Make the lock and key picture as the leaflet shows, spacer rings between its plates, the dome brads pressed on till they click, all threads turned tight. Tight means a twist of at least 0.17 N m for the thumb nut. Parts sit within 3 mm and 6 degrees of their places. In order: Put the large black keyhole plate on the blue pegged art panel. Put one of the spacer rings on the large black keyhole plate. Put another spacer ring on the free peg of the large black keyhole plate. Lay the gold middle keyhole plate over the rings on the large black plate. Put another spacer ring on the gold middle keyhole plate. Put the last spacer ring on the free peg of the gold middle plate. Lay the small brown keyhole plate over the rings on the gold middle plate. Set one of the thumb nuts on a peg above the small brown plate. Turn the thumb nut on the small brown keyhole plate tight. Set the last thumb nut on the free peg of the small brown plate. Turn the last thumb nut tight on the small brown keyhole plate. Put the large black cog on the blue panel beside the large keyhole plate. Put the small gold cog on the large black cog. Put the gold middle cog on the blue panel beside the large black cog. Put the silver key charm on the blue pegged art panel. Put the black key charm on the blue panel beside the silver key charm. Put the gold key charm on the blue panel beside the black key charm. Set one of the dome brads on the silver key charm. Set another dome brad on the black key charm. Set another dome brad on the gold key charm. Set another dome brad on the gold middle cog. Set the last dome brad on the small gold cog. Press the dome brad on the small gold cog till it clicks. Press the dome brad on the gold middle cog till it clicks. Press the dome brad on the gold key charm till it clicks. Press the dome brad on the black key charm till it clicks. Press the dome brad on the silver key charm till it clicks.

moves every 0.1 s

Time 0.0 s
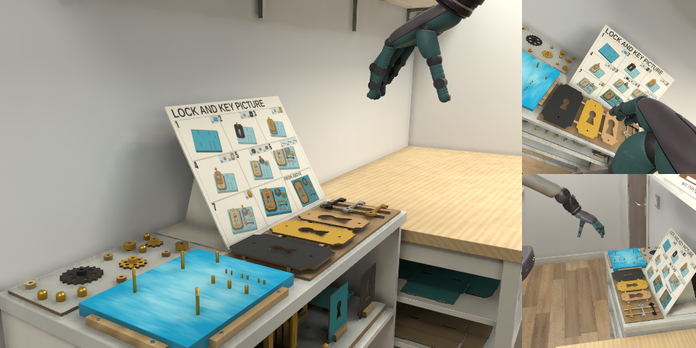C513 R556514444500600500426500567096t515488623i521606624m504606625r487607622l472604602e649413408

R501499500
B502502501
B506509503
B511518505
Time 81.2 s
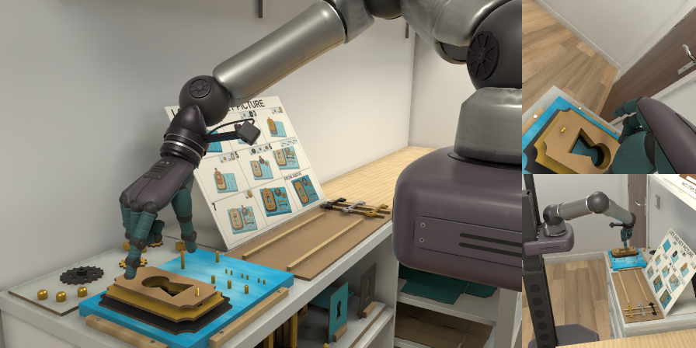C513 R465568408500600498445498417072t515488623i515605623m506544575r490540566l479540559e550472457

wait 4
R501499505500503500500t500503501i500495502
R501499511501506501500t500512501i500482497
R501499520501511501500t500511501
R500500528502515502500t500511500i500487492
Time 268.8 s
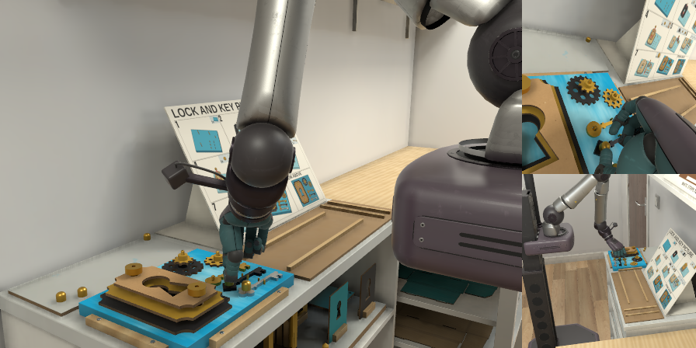C513 R486579420490599500489499599010t518529606i518565607m507544574r490542564l478539559e513446419

R456475500500504501500r500499501
R438486500499505501500
R426495500499507501500r500499501e479517497
R420500500499507502500m500500501e473527499
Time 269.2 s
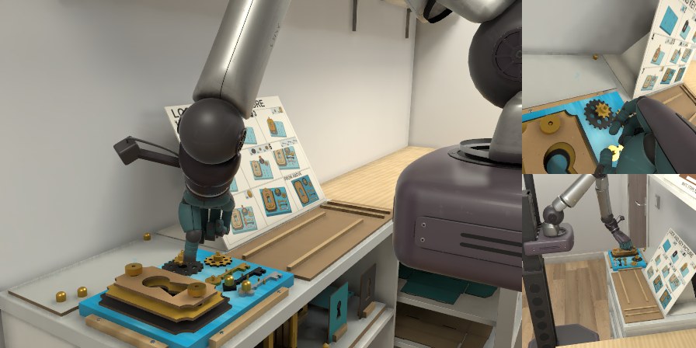C513 R469573420489599500494499600010t518529606i518565607m507544574r490540565l478539559e513444415

R417502499499508502500
R418504499499508502500
R426510499499507502500
R438518500500505502500
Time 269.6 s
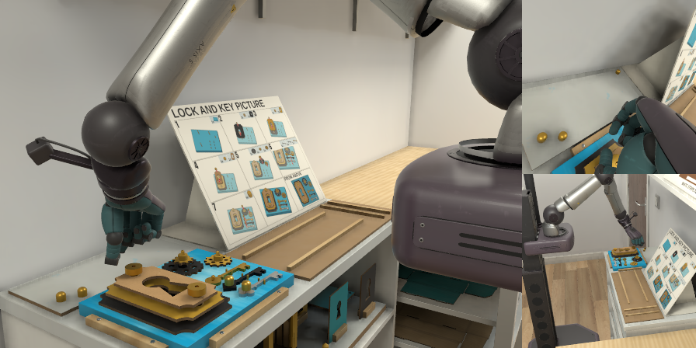C513 R443574420487599500503500600010t518529606i518565607m507544574r490540566l478539559e503455415

R457526500500504501500
R475529501
R489522501500501501500
hold
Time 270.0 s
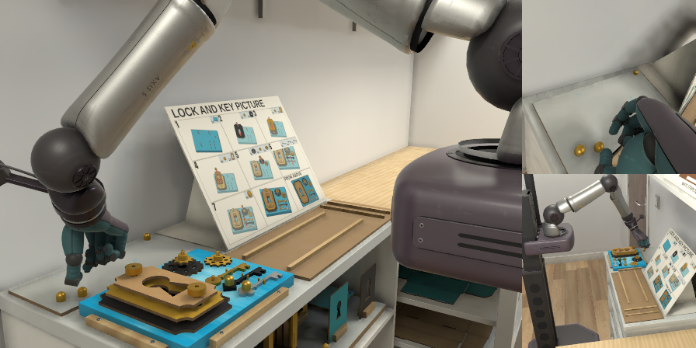C513 R432582420487599501506500600010t518529606i518565607m507544574r490540566l478539559e495466413

hold
hold
R501500500
hold
R501501500
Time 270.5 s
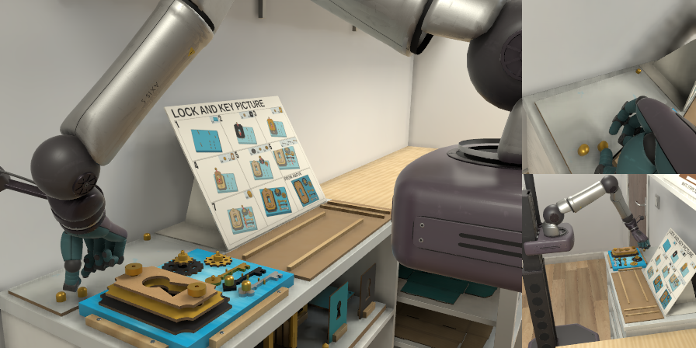C513 R431583420486599501506500600010t518529606i518565607m507544574r490540566l478539559e495467413

R501505501
R502511501
R502515501
R502515501t499505500i500496500
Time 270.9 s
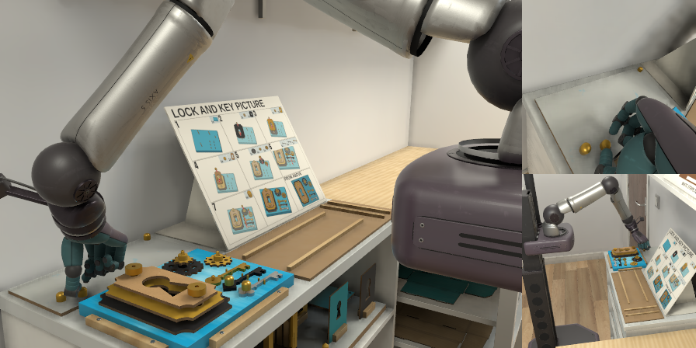C513 R432586420486599501506500600010t518529606i518565607m507544574r490540566l478539559e494469413

R502511501
R502507500t500504500i500496500
R501503500i500495500
hold
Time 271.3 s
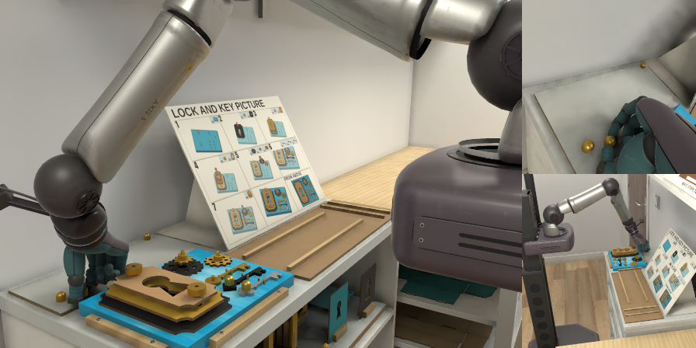C513 R432589420486599501506500600004t517534606i518561607m507544574r490540566l478539559e493471413

Rt500497500i500501500
Rt500500499i500499499m500500498r500500499l501500499
Rt500502499i500498499m500500497r500500497l501501497
Rt501503499m500500497
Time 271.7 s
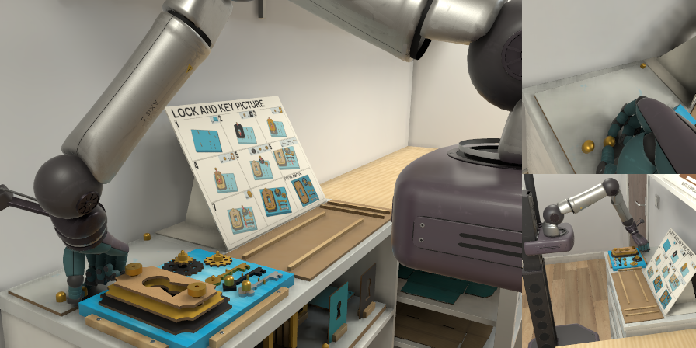C513 R432589420486599501506500600004t517533605i518559607m507544573r490540565l479539558e493471413

R501499500i500497500m500500497r500500497l501500497
R501495500m500500497r500500497l500500498
R501489500t500503500m500500497l500500498
R503478500i501496499m500500497r500500497l500501498
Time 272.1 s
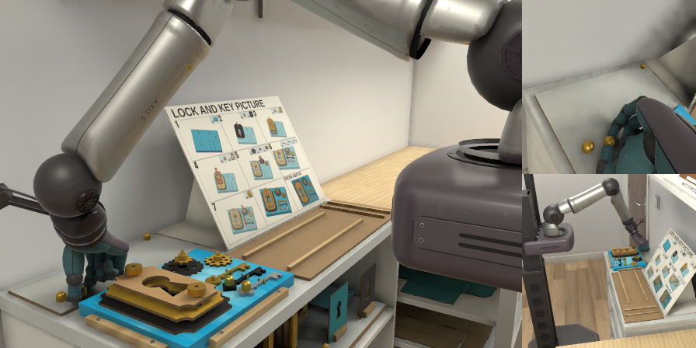C513 R432588420486599501506500600003t518534605i518559608m507544569r490540561l479540555e493470413

R506467500m500500497r500501498
R515463501500499500500t500502499i500498499
R526464503500498500500r500502500
R542473504500496500500m500500501l500500501
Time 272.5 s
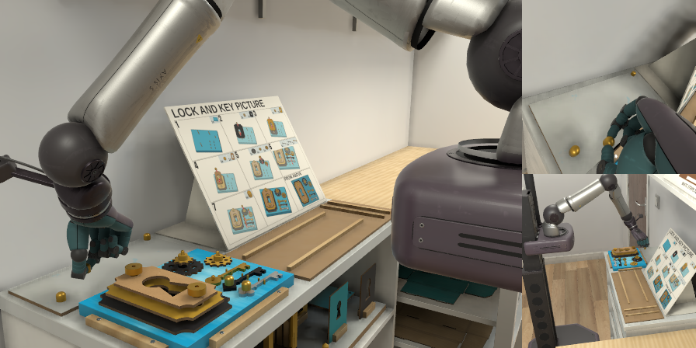C513 R435578420486599501505500600003t517534606i518559608m507544566r490541559l479540553e498461414

R556482505500495500500
R567491506500494500500
R573496507500493500500
R576498507500492500500
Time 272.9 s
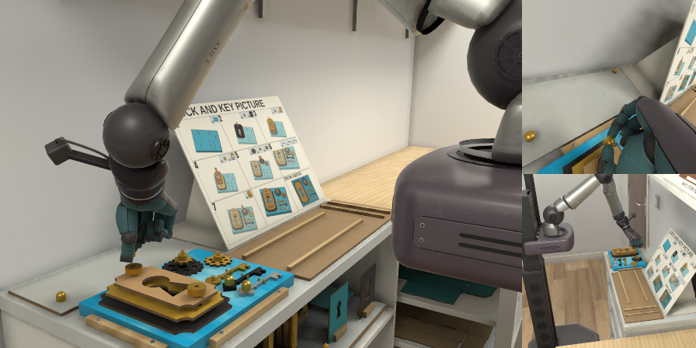C513 R453574422486599500499500600003t517534606i518559608m507544567r490542560l478540554e507450416

R576500506500493500500
R571505505500493499500i500497498e523485511
R562510504499494499500t501503499i501496498
R545516503m500500499r500500499l500500499
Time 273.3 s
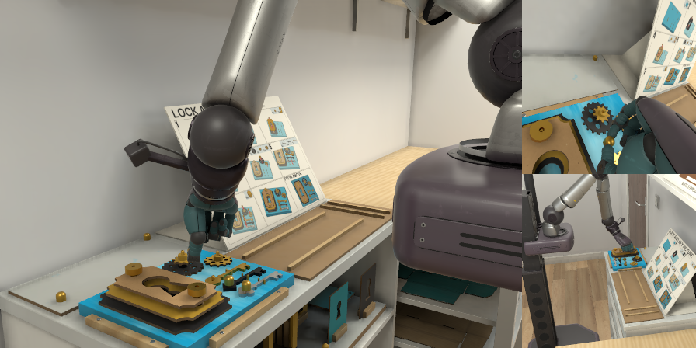C513 R473575424486599499492499600002t517534606i518559608m507544567r490542560l478540554e515444419

R529519502t500504499m500500498
R516516501500499500500t500503499i500497499
Rt500502499m500500501
Rr500500501l501500501
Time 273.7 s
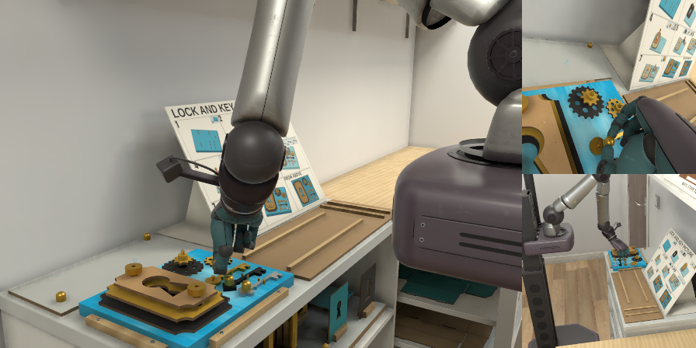C513 R482580424486599498489500599002t518534606i518559608m507544566r490542559l478540553e514447422

hold
hold
hold
R498501499500500499500
R496503498500500497500
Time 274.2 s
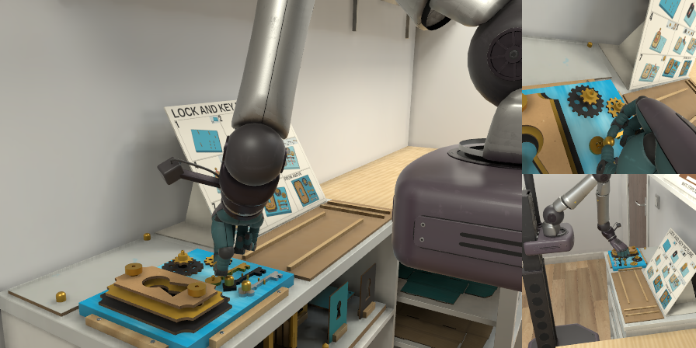C513 R482581424487599498489500599003t518534606i518559608m507544567r490542560l479540554e514448422

R495505498
R496505498501500497500
R498505499
R499504500
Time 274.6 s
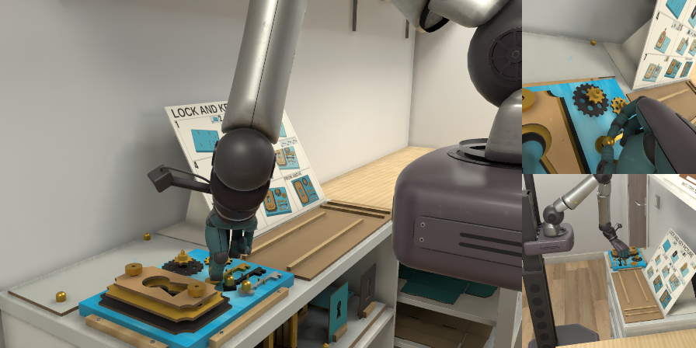C513 R481583424490599499489500599003t518534606i518559608m507544567r490542560l479540554e512449421

R501504500
R501504500t500502500i500498499m500500501
R501503500t500501500i500499500
R501502500t500499500i500501500m500500499
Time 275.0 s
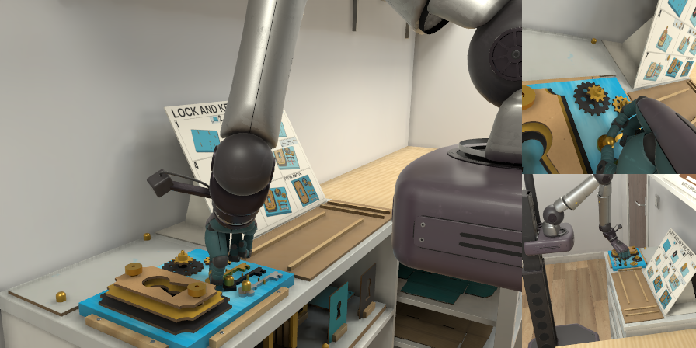C513 R481584424490599499489500599003t518533607i518559608m507544568r490542560l479540554e511451421

R501501500t500497500i500503500m500500499
Rt500497500
Rt500498500
Ri499502500m500500503r500500502l500500502
